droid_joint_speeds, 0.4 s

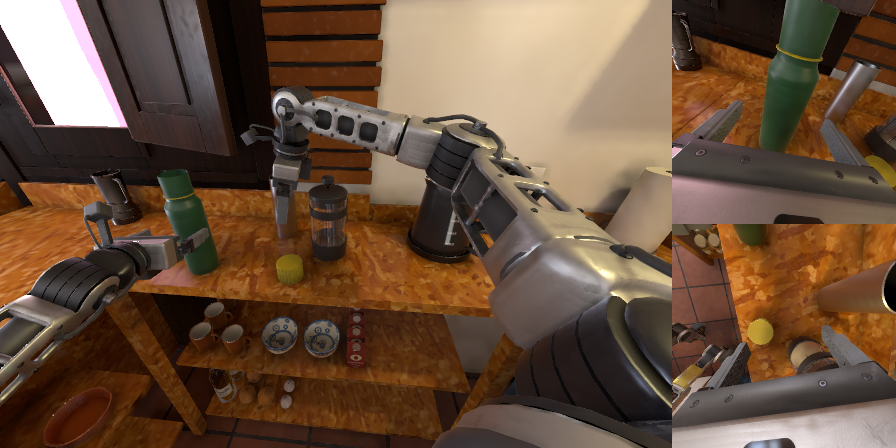R joints 104 47 -90 77 -87 88 -22, 565 -288 180, 24 6 -97, 77 -62 16, 100. L joints 60 12 -60 77 -156 32 31, 658 -69 139, 78 -58 -24, -60 -80 0, 110. Torso joints 417. Camera 109 -58 415, 66 -55 -50, -64 -77 0

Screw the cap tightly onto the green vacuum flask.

[-0.12, -0.02, -0.02, 0.10, 0.05, 0.04, -0.58, 0.10, 0.00, 0.00, 0.00, 0.00, 0.00, 0.01, 0.00, 0.00, 0.000]
